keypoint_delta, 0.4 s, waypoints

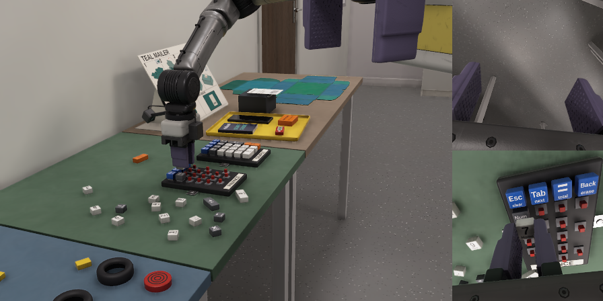R -113 382 1028, -1 100 0, 41 1 91, 17. L 116 53 440, 0 100 0, -38 0 92, 94. Camera 1207, -1 33 94, 100 4 0

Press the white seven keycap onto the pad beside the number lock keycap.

R518503485505500506498500494 L500500500
